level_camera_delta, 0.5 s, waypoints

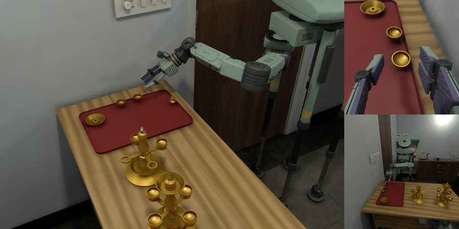R -123 815 1321, -79 57 -21, -29 -5 95, 53. Base. Camera 915, -1 60 80, 100 2 0

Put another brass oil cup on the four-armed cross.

R456554488500500500500 B500500500
